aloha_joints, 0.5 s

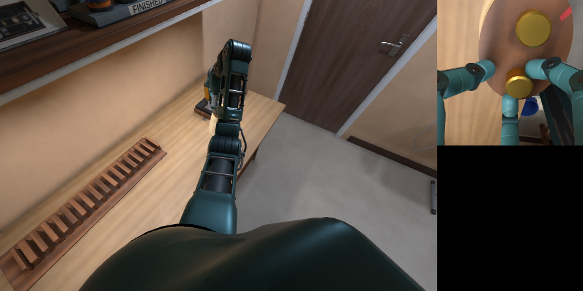R joints 45 58 79 28 -104 150, 519 -358 360, 0 0 -100, -100 -2 0, 36, tips 0 -26 152, 23 13 152, -23 13 153. Torso joints 744. Base. Head -36 54. Camera 94 -41 829, 47 -35 -81, -59 -81 0
[0.779, 1.007, 1.379, 0.493, -1.820, 2.610, 0.24, 0.000, -0.026, 0.152, 0.023, 0.013, 0.152, -0.023, 0.013, 0.153, 0.744, 0.000, 0.000, 0.000, -0.628, 0.941]

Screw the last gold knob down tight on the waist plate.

[0.787, 0.999, 1.396, 0.500, -1.832, 2.613, 0.24, 0.000, -0.027, 0.152, 0.023, 0.013, 0.152, -0.022, 0.013, 0.152, 0.744, 0.000, 0.000, 0.000, -0.627, 0.941]
